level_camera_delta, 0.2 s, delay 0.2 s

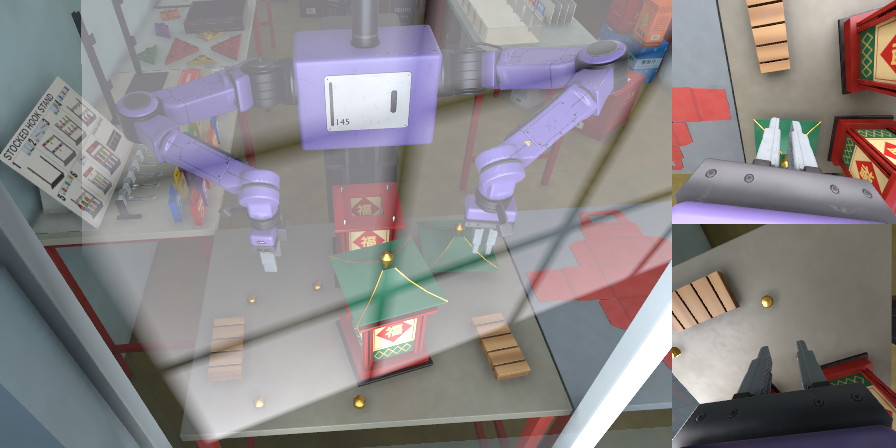R -176 837 761, 0 100 2, 10 -2 99, 36. L 283 788 740, 0 100 0, -99 0 14, 16. Base. Camera 971, -3 69 72, 100 4 0

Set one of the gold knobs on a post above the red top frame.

R437571486498505500500 L500500500 B500500500
